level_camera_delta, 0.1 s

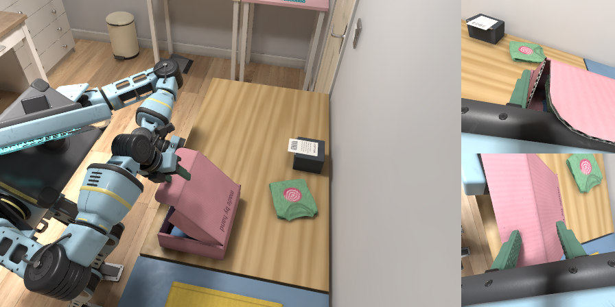R -126 781 666, 44 85 30, 90 -40 -19, 54. L -66 861 804, 95 28 -15, -14 -5 -99, 24. Base. Camera 1813, 3 71 70, 100 -4 0

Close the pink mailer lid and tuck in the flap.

R498502500500500500501 L496496496497501501500 B500500500
